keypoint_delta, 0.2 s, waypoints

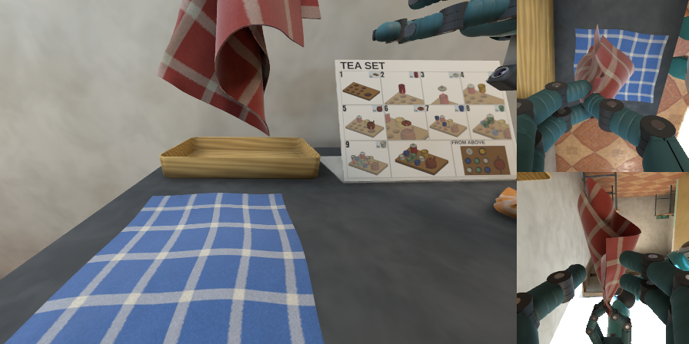R 149 -71 218, -99 17 0, 0 0 -100, 29, tips 0 -24 146, 12 23 147, -12 23 147. L 0 -203 207, 0 100 0, 5 0 -100, 0, tips 0 -8 140, 12 -18 144, -12 -16 145. Base. Head 0 23. Camera 975, 0 39 92, 100 0 0

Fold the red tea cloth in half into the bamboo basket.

R485488500500499502501499493t500500500i500500500m500500500 L500500500t500485489i500514495m500520492 B500500500 E500500
